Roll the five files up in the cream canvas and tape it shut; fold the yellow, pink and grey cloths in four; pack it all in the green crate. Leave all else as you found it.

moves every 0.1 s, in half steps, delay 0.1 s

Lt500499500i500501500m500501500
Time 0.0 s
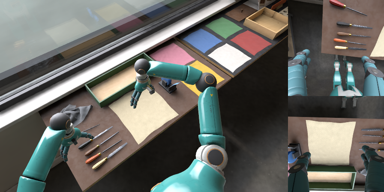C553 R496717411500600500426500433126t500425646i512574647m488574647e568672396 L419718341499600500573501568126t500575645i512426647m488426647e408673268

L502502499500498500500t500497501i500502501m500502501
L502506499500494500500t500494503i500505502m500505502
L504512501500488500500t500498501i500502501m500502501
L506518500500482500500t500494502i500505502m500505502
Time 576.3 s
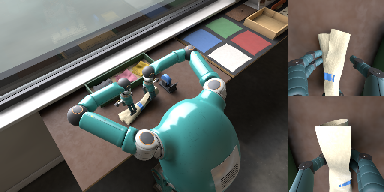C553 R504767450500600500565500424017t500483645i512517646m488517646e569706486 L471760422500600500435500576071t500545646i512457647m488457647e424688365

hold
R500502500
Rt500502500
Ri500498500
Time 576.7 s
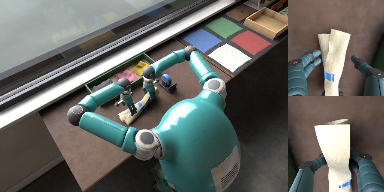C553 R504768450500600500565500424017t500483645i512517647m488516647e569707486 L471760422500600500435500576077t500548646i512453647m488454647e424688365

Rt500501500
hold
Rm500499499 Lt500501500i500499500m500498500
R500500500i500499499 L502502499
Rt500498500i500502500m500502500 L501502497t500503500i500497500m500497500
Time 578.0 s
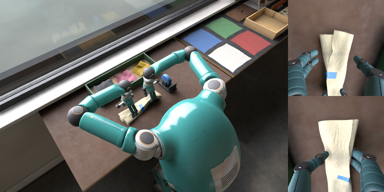C553 R504769450500600500565499424037t500472645i512526647m488527647e569707486 L472762421500600500435500576092t500555646i512446647m488446647e423689365

R500504500 L501508497
Rt500495500i500505500m500504500 L500508500i500498500
R502502499i500504500 L500508500t500501499
R501502497t500496500i500505500m500504500 L500508500t500501499m500499499
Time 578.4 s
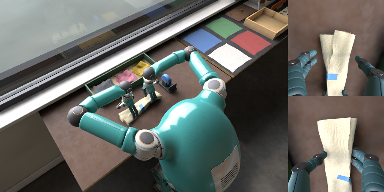C553 R504770450500600500565499424046t500468645i512531646m488531647e569707486 L472764421500600500435500576099t500558646i512443647m488443647e423690365

Rt500496500i500504500m500504500 L500508500
R500504500t500495500i500505500m500505500 L500506500t500501500i500499499m500498499
R500504500i500504500m500505500 L500506500m500499500
Rt500496500i500505500m500505500 L500508500t500501500m500499500
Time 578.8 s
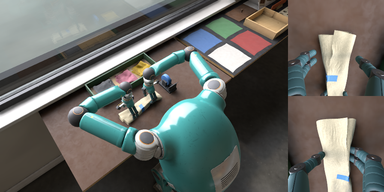C553 R504770449500600500565500424056t500463645i512536646m488536647e569708486 L472766421500600500435500576101t500559645i512442647m488442646e423691365

R499502498t500496500i500505500m500504500 L500510500i500499500
R499504498t500495500i500505500m500504500 L500508500t500501500m500499500
Rt500495500i500505500m500504500 L500508500
R502504499t500496500i500504500m500504500 L500510500
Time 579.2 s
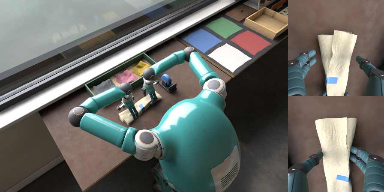C553 R504771449500600500565499424066t500458645i512541646m488541647e569708486 L472768421500600500435500576102t500560645i512441646m488441646e423692365

R502504499t500496500i500504500m500505500 L502510499
R500504500t500496500i500504500m500505500 L502510499
R500504500t500495500i500505500m500505500 L500510500
R500506500t500496500i500504500m500504500 L498510501
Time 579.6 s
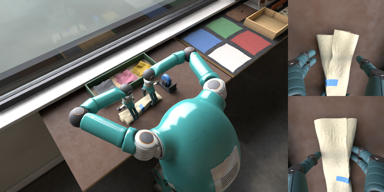C553 R504772449500600500565499424076t500453645i512546647m488546647e569709486 L472770421500600500435500576103t500561645i512441646m488440646e423694366

R500506500t500495500i500505500m500505500 L500510500
R500506500 L500512500
R500506500t500495500i500505500m500505500 L500512500
R500506500t500497500 L500510500
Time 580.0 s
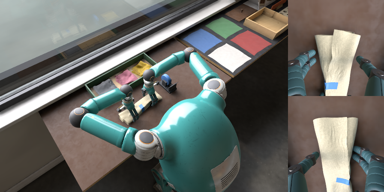C553 R504773449500600500565499424087t500447645i512551647m488551647e569709486 L472772421500600500435500576103t500561645i512441646m488440646e423695366

R501504502t500497500i500504500m500504500 L500508500
R501504502t500498500i500502500m500502500 L500506500
R500502500
hold
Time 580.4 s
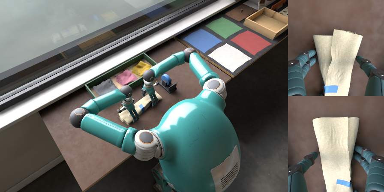C553 R504774449500600500565500424094t500444645i512555647m488555647e569710486 L472774421500600500435500576103t500561645i512441646m488440646e423696366

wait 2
R500502500
L500502500
R500504500
R500504500 L500502500
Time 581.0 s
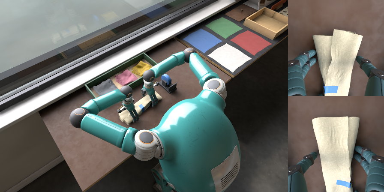C553 R504774449500600500565499424095t500443645i512555647m488556647e569710486 L472774421500600500435500576103t500561645i512441646m488440646e423696366

R500504500 L500502500
L500504500
R500504500
Rt500502500i500499500 Lt500498500i500501500m500502500
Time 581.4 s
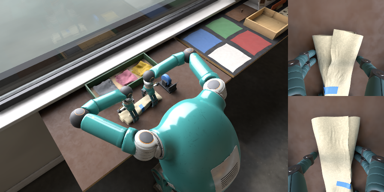C553 R504775449500600500565499424095t500443645i512555647m488556647e569711486 L472775421500600500435500576103t500561645i512441646m488440646e423697366

R500504500t500504500i500498500m500499500 Lt500496501i500503501m500503501
Rt500508500i500496500m500496500 L500502500t500493501i500506501m500506501
R500504500t500509501i500494501m500494501 Lt500498500i500502500m500502500
Rt500508501 Lt500496500i500503500m500504500
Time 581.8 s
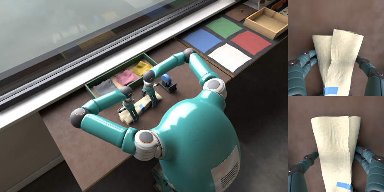C553 R504776449500600500565500424091t500446645i512554647m488555647e569711486 L472775421500600500435500576097t500557646i512443647m488443647e423697366

Rt500512500i500491500m500491500 L500502500t500502500i500499500m500500499
Rt500512500i500491500m500491500 Lt500497500i500504500m500504500
R500504500t500512499i500490500m500490500 Lt500490500i500509500m500508500
R500504500500500500500t500510499i500491500m500492500 Lt500484500i500513500m500512501
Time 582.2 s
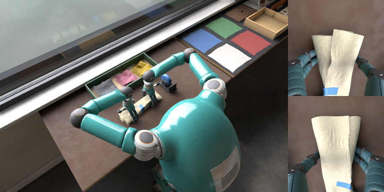C553 R504775449500600500565500424075t500455646i512547647m488548647e569711486 L472775421500600501435500576093t500556646i512445647m488446647e423697366

Rt500505500i500495500m500495500 L500502500i500511500m500511500
Rt500505499i500493499m500493499 Lt500492500m500506500
R501502502t500502500i500495500m500495500 Lt500496500
Rt500496500i500501500m500500499 Lt500498500
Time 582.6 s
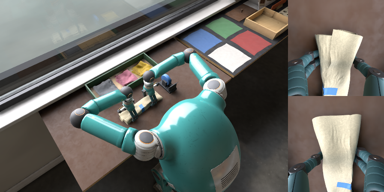C553 R504775449500600500565500424061t500463645i512541647m488542647e569711486 L472775421500600501435499576072t500545646i512455647m488457647e423697366

Rt500490500i500507500m500506500 L500502500
R500502500t500489500i500508500m500507500 Lm500502500
Ri500508500
Ri500507500m500503500 Lt500499500m500501500
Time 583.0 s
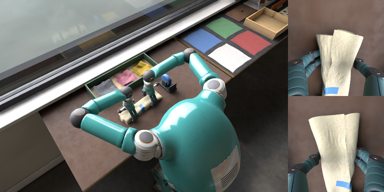C553 R504776449500600500565500424070t500456645i512543646m488544646e569711486 L472775421500600500435500576071t500545646i512456647m488458647e423697366

Li500503500
Rt500502500i500502500m500500501 Li500502500
R500502500t500504500i500497500m500498500 Lt500500499m500499500
R500504500t500507500i500493500m500495500 Lt500502500i500499500m500497500
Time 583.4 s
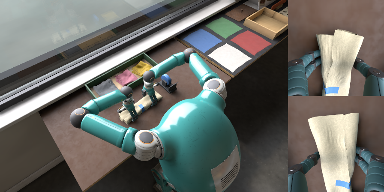C553 R504776449500600500565500424076t500453645i512548646m488546647e569711486 L472775421500600500435500576071t500545646i512456647m488458647e423697366

Rt500507500i500492500m500494500 Lt500503500i500497500m500495500
R500502500t500498500i500498500m500499500 Lt500503500m500495500
Lt500503500i500496500
Rt500495501m500502501
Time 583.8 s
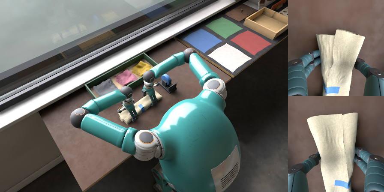C553 R504776449500600500565500424069t500457645i512543646m488543646e569711486 L472775421500600500435500576076t500547646i512454647m488454647e423697366

Ri500502501
Rt500501500i500499500m500500501 Lt500499500i500499500m500500499
R500504500t500503500i500497500m500498500 L500502500t500497500i500502500m500502500
Rt500508500i500493500m500495500 Lt500492500i500505500m500505500
Rt500512499i500490500m500490499 Lt500488499i500509500m500507500
R500502500 Lt500489499m500507500
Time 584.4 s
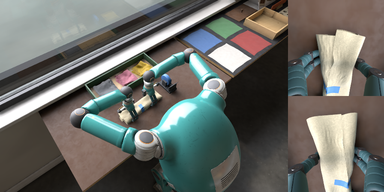C553 R504776449500600500565500424069t500456646i512541646m488543647e569711486 L472775421500600500435500576076t500547646i512453647m488455647e423697366

Rt500511498i500491499m500490499 Lt500485498i500513499m500511499
Rt500507499i500492499 Lt500489499i500511499m500508499
Rt500504500i500495500m500496500 Lt500488499i500512499m500509499
Rt500499500i500500501m500501500 Lt500491499i500509499m500507499
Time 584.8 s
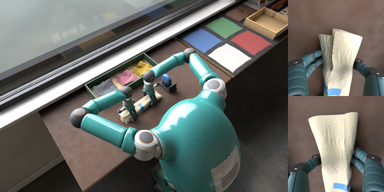C553 R504776449500600500565500424049t500467644i512534646m488533646e569711486 L472775421500600500435500576061t500538645i512460646m488461646e423697366

R499502503t500495501i500503501m500504501 Lt500493500i500507500m500505500
Rt500495501i500504501m500505501 Lt500495500i500506500m500504500
Rt500496501i500504500 Lt500496500i500505500m500503500
Ri500504500m500503500 Lt500497500i500504500m500502500
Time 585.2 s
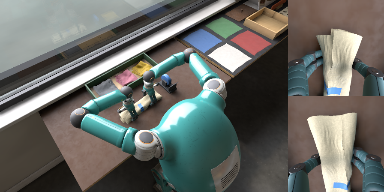C553 R504775449500600500565500424055t500463645i512535647m488535647e569711486 L472775421500600500435500576060t500538645i512460646m488462646e423697366

Rt500498500i500504500m500503500 Lt500498500
Rt500499500i500501500m500501500 Li500503500m500501500
R500504500t500503500i500498500m500498500 Lt500497500i500504500m500502500
Rt500507499i500495500m500495500 Lt500496500i500505500m500503500
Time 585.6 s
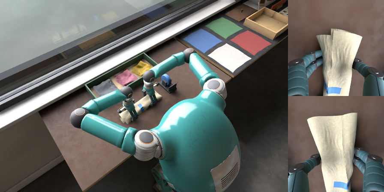C553 R504775449500600500565500424058t500461646i512538646m488537647e569711486 L472775421500600500435500576061t500539645i512460646m488461646e423697366

Rt500510498i500492499m500492499
hold
Rt500510499i500491499m500491499 Lt500491499i500508499m500507499
Rt500507499i500493499m500493499 Lt500486498i500512499m500511499
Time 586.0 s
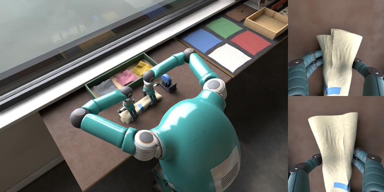C553 R504776449500600500565500424049t500467644i512534646m488533646e569711486 L472775421500600500435500576061t500539645i512460647m488461647e423697366

Rt500512498i500489499m500489499 Lt500484497i500513498m500512498
R500502500t500511498 Li500513498
Rt500512497i500489498m500489498 Lt500486497i500514498m500511498
Rt500510498i500491499m500489498 Lt500489498i500513499m500511499
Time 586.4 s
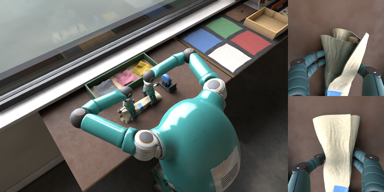C553 R504776449500600500565500424038t500473644i512528646m488529646e569711486 L472775421500600500435500576044t500529644i512466646m488468646e423697366

Rt500509498i500492499m500490498 Lt500489498
R501502502i500493499m500492499 Lt500490498i500511499m500509499
R501504502t500503500i500496500 Lt500493499
Rt500501501i500498500m500497500 L500502500t500497500i500505500m500504500
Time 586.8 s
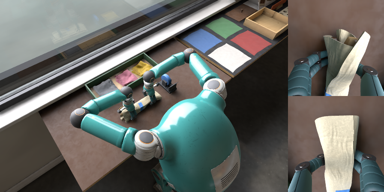C553 R504776449500600500565500424024t500480643i512522645m488522645e569711486 L472775421500600500435500576030t500522643i512475645m488475645e423697366

Rt500499502i500500501m500498501 Lt500499501i500503500m500502501
Rt500499501i500501501m500499501 Lt500500501
Rt500498501m500500501 Li500502500m500501500
Rt500498501i500502501m500501501 Lt500502501i500499500m500500501
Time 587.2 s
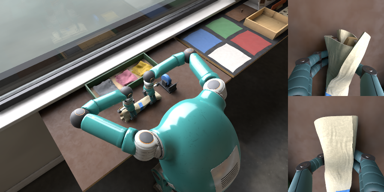C553 R504776449500600500565500424024t500479644i512521646m488521646e569711486 L472775421500600500435500576030t500523644i512475646m488476646e423697366

R500502500t500500501i500500501m500500501 Lt500500501i500500501m500501500
Rt500503500i500498500m500497500 Lt500497499i500503499m500504499
Rt500504499 Lt500493498i500506499m500507498
L500502500t500493498
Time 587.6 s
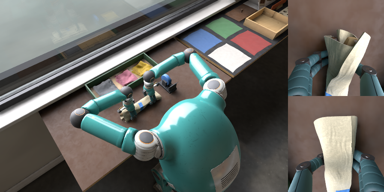C553 R504776449500600500565500424025t500479645i512521646m488521646e569711486 L472775421500600500435500576031t500523645i512475646m488476647e423697366

Rt500506498i500495499m500494499 Lt500489497i500509498m500509498
Rt500509497i500493498m500492498 Lt500488496i500510497m500510497
Rt500511496i500491497m500490497 Lt500488496i500510497m500510497
Rt500511496i500491497m500491497 Li500510497m500510497
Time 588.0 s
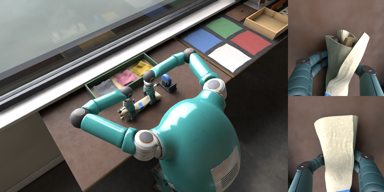C553 R504776449500600500565500424020t500482644i512519646m488519646e569711486 L472775421500600500435500576026t500520644i512477646m488478646e423697366

R499502503m500491498 Li500510498
Rm500492498 L498502501
R500504500 Lm500509498
hold
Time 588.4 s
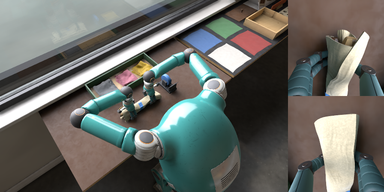C553 R504776449500600500565500424015t500484643i512516645m488517645e569711486 L472775421500600500435500576025t500520644i512477646m488479645e423697366

Rt500509497 L500504500m500509498
R499502503i500494499 Lt500489497m500509498
L500502500
Rm500492498 Li500509498
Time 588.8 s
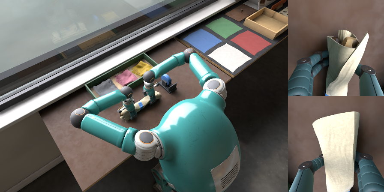C553 R504776449500600500565500424013t500485643i512515644m488516645e569711486 L472775421500600500435500576023t500519644i512478646m488480646e423697366

Rt500509497 Li500510497
Lt500488496m500510497
R500504500i500493498
L500502500
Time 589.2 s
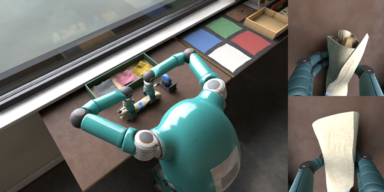C553 R504776449500600500565500424013t500486643i512515645m488516645e569711486 L472775421500600501435500576023t500519644i512478646m488480646e423697366

hold
Rm500492498
R498502501
hold
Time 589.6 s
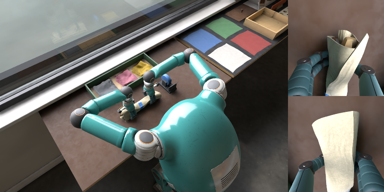C553 R504776449500600500565500424012t500486643i512515645m488516645e569711486 L472775421500600500435500576023t500519644i512478646m488480646e423697366

hold
R500504500t500509497
hold
hold
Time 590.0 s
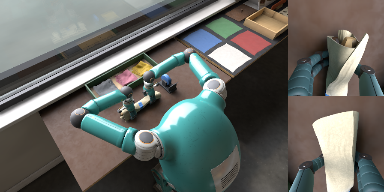C553 R504776449500600500565500424012t500486643i512514645m488515645e569711486 L472775421500600500435500576023t500519644i512478646m488480646e423697366

R500500500 L500500500
R500498500 L500496500
R500492500m500492498 L500492500
R500488500t500510497i500494499 L500488500
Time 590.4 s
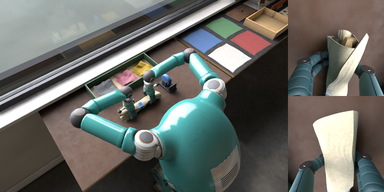C553 R504776449500600500565500424011t500486644i512514644m488515645e569711486 L472775421500600500435500576023t500519644i512478646m488480646e423697366

R500486500i500494499 L500486500
R501484502t500510496m500492498 L498484501
R499482503t500511495i500493498 L498484501i500510497
R499484503 L498484501
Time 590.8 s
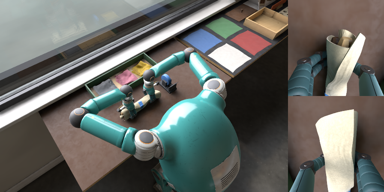C553 R504773449500600500565500424010t500486644i512513645m488514645e569710486 L472772421500600500435500576022t500519645i512479646m488481646e423696366

R497486503m500492497 L498484501
R497486503 L497486503i500510497
R499488503 L497490503
R500492500 L499492503
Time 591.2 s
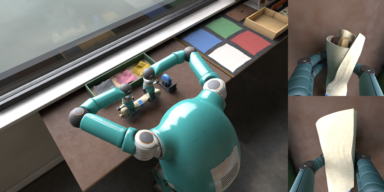C553 R504770450500600500565500424009t500486644i512512645m488513645e569708486 L472769421500600500435500576022t500519645i512479646m488481646e423694365

R500496500 L500494500
hold
hold
hold
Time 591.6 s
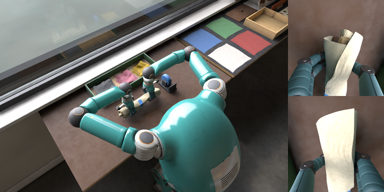C553 R504768450500600500565500424009t500486644i512512645m488513645e569707486 L472768421500600500435500576022t500519645i512479646m488481646e423693365

hold
hold
hold
R500492500 L500492500
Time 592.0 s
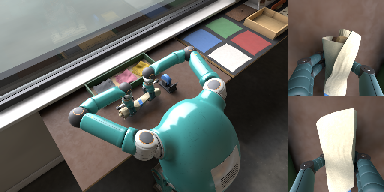C553 R504769450500600500565500424009t500486644i512512645m488513645e569707486 L472768421500600500435500576022t500519645i512479646m488481645e423693365

R500484500 L500484500
R499476503 L499478503
R497472505500502500500 L497472505
R496470508 L496468508
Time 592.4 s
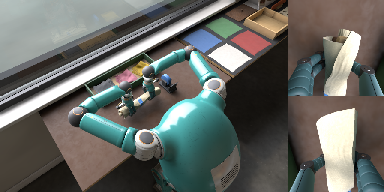C553 R504766450500600500565500424009t500486644i512512645m488513645e569706486 L471765422500600500435500576022t500519645i512479646m488481645e423692365

R494470508 L494470508
R493472511 L493472511
R492474513 L492474513
R492476515 L490476516500502500500
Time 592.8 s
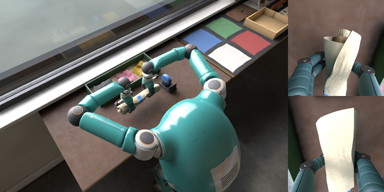C553 R502759452500600500564500423009t500486644i512512645m488513645e569702486 L470759423500600500435500576022t500519645i512479646m488481645e424689365

R489478518 L489476518
R483478524 L485478526
R480480529500502500500 L479480532
R476482535 L474482538e510490518
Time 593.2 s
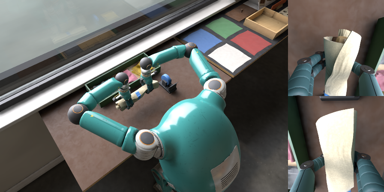C553 R500754456500600500564500423009t500486644i512512645m488513645e568700486 L468754428500600500436500577022t500519645i512479646m488482645e424687366

R475484540 L473484540501502502500e510490518
R475488540 L474488542e511494522
R473492540503502501500 L474492542
R473494540 L471494541
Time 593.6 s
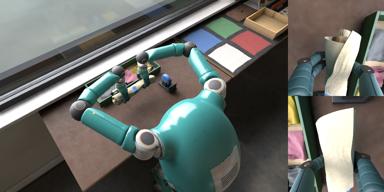C553 R495751464500600499564499423009t500486644i512512645m488513645e566698486 L462750437500600500437500577022t500519645i512479646m488481645e427686370

R472494543 L472494543503502501500
R472498543503502501500 L472498545
R472500543 L470500545503500501500
R470498545 L469498548503500503500
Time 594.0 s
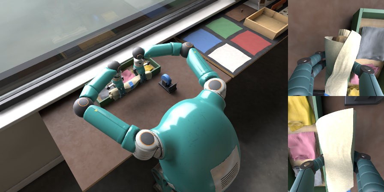C553 R489750474500600501563501422009t500486644i512512645m488513645e562698484 L456749446500600500437500578022t500519645i512479646m488482645e429687375

R468498546503502503500 L467498548
R470498545 L469498548503502501500
R472500543 L470498545503502501500
R474500542 L472498543
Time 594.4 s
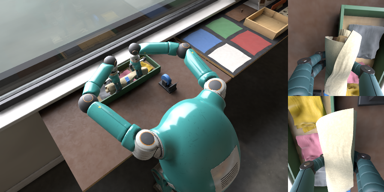C553 R482750484499600502562502422009t500486644i512512645m488513645e557698483 L449749457499600502438498578022t500519645i512479646m488481645e433689382

R473500540503502501500 L474498542503500503500
R475500540 L474500542
R474502538 L473502540501502502500
R474506538 L473506540
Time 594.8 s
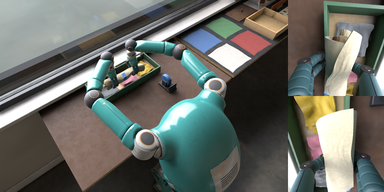C553 R476750493498600503561503421009t500486644i512512645m488513645e551698479 L443749466498600503438497578022t500519645i512479646m488481645e439691389

R476508535 L475508540
R480510529501502502500 L477510535
R483510524 L481510527
R487512519 L487512519
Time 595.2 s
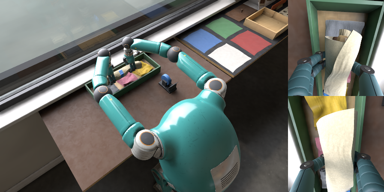C553 R471752501498600502561503421009t500486644i512512645m488513645e543699475 L438751474498600502439497579022t500519645i512479646m488481646e448694398

R492514513 L492516513
R494520508 L494520508
R496522508 L496522508
R497524505 L496524506
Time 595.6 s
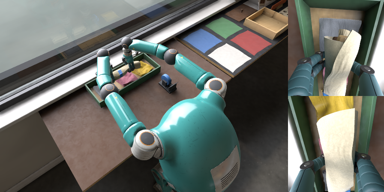C553 R469756504498600502561503421009t500486644i512512645m488513645e538700471 L436755477498600502439497579022t500519645i512479646m488481646e454697403

R499524503 L497524503
R498520501 L498520501
R498514501 L498514501
R500508500
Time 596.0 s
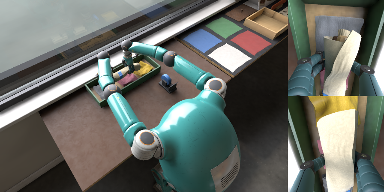C553 R469761505498600503561504421009t500486644i512512645m488513645e537703470 L435760478498600502439497579022t500519645i512479646m488481646e457700404

hold
Lt500489496i500509498m500509498
hold
hold
